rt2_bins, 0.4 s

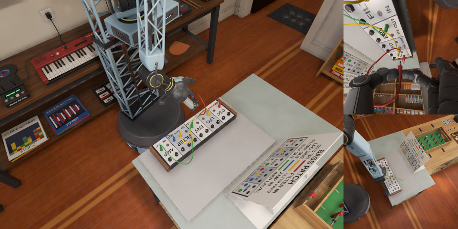R 565 -112 1010, 33 55 -77, -85 52 1, 5, tips 0 -16 157, 30 95 177, 0 12 160, -30 95 176. Base. Camera 941 -616 1787, -42 39 -82, 74 67 -6

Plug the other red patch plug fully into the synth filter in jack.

0 132 69 132 141 126 108 255 128 128 128 128 128 128 128 128 128 128 128 128 128 128 128
